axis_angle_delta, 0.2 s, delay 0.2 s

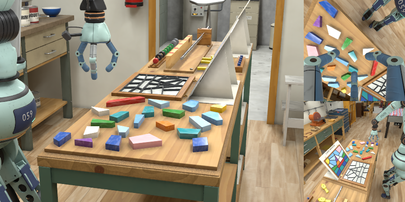R 351 -61 178, 0 0 -100, -22 98 0, 67, tips 0 -49 147, 33 19 140, -33 19 140. Base. Camera 855 -1368 519, -23 93 -30, 97 25 0

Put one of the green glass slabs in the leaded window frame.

position: 0.4 -1.3 -3.8; rotation: -0.03 0.02 1.00 7.9; gripper: 4.6; thumb: 0.0 1.9 -1.2; index: -0.6 -0.4 -0.7; middle: 0.6 -0.4 -0.7
